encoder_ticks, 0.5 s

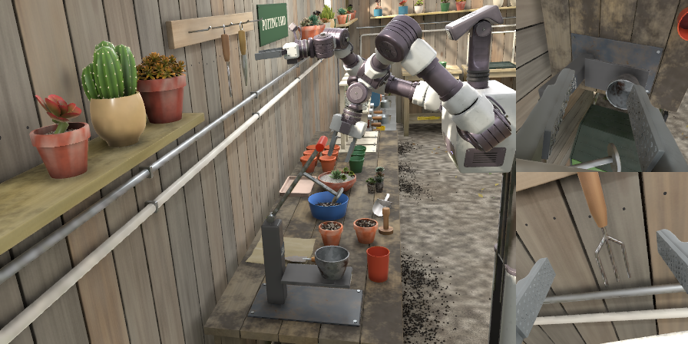R joints 102 24 -51 81 -59 -55 104, 761 -137 1646, 100 5 -7, 5 -100 0, 104. L joints 140 3 -123 114 -53 18 91, 493 27 1305, 32 6 -95, -92 27 -29, 52. Torso joints 933. Camera 456 1628 1807, 18 -93 -32, -98 -17 -8
3207,2325,1472,2972,1382,1419,3229,104,3645,2082,647,3340,1444,2257,3078,52,933

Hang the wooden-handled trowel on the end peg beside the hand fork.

3207,2326,1473,2973,1381,1419,3230,104,3537,2033,592,3268,1500,2199,2799,52,933
